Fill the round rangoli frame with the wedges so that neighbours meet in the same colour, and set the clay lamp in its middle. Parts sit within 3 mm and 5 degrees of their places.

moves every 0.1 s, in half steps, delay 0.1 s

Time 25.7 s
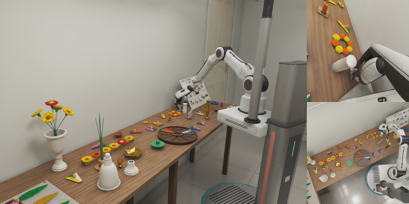C516 R564659758498597526400500494010t521544676i522589679m509562606r486557594l470556585e629530676

Rt500504500
Rt500504500
Rt500504500i499501500
Rt500504500
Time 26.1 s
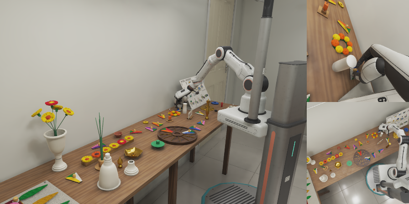C516 R564659758498597526400500494006t521548677i522590678m509562606r486557594l470556585e629530676

Rt501504500
Rt501505500
Rt501501500
Rt501504498i501496499m500500498r500500499l501500499
Rt501507497i501492498m500499495r500500496l501500496
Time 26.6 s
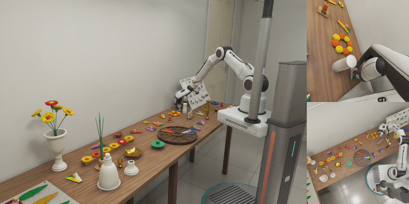C516 R564659758498597526400500494003t521552677i521590678m509562606r486557594l470556585e629530676

Rt501508497i501492498
R503498499t501507498m500500495r500500496l501501496
R503496499m500500495r500500496l501501496
R501494498t500503500i500499500m500500496r500500496
